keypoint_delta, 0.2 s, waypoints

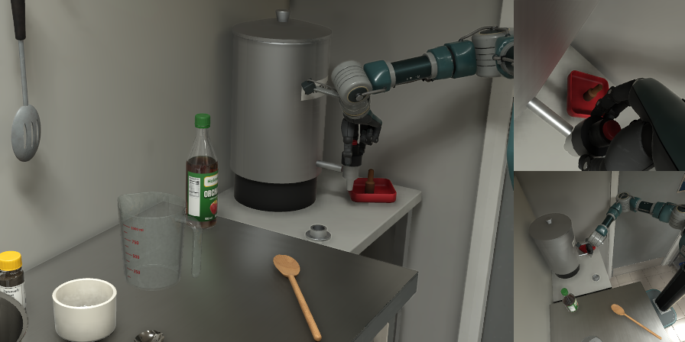R 239 631 1835, -1 100 0, 40 0 91, 42, tips 15 17 124, 24 75 125, 6 74 125, -10 42 57, -22 41 52. Base. Camera 776, 1 35 94, 100 -3 0

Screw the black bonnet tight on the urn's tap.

R499500500510500492492500508t500499500i500503500m500503500r500499499l500500501 B500500500
